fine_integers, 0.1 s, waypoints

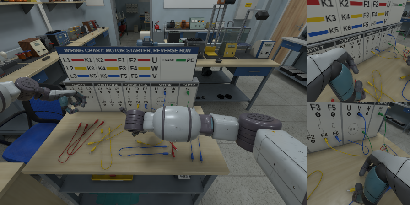R 663 79 902, 13 34 -93, 65 -74 -18, 12, tips 24 35 133, 26 81 135, 9 54 92. L 733 422 1023, -16 -47 -87, -94 34 -1, 13, tips 24 -35 133, 26 -82 136, 8 -54 93. Base. Head 0 38. Camera 162 0 1519, 79 0 -62, 0 -100 0
66258,7927,90249,-26724,-9534,-3533,1220,2416,3494,13338,2580,8130,13495,891,5376,9230,73306,42234,102264,15392,-22039,4225,1286,2436,-3467,13285,2567,-8153,13565,827,-5433,9291,0,0,0,-8,6632

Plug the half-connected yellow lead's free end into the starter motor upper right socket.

64579,7409,88285,-26877,-11367,-3824,1271,2422,3502,13337,2556,8120,13495,892,5378,9243,73354,42115,102264,15539,-21959,4274,1280,2450,-3483,13284,2635,-8213,13565,827,-5431,9299,18,-69,2,-39,6645
